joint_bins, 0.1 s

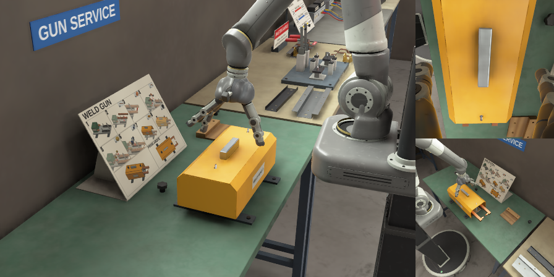R joints 10 6 3 135 -4 42 -18, 429 -22 207, 5 7 -100, 100 -8 5, 152, tips 0 -92 176, 30 124 157, 0 90 178, -30 121 161. Torso joints 859. Base. Camera 20 1340 851, 30 -85 -42, -94 -34 0

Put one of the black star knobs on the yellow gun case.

127 127 130 121 123 137 116 234 128 131 128 128 128 128 128 125 128 128 128 128 128 128 128 128
